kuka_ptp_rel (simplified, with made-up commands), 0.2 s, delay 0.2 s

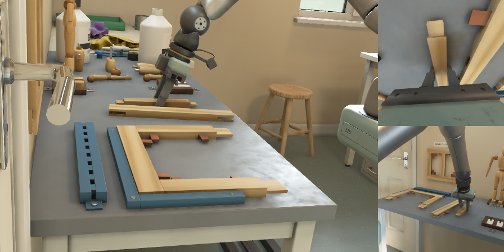R joints 64 49 44 106 -51 26 8, 550 -266 796, 35 0 -94, 0 100 0, 29. Torso joints 456. Camera 799 856 1121, -27 -91 -32, -96 26 9

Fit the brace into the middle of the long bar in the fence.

PTP_REL {A1 0.74, A2 -0.97, A3 1.29, A4 0.01, A5 1.23, A6 1.22, A7 -0.83}
GRIP(18.9)
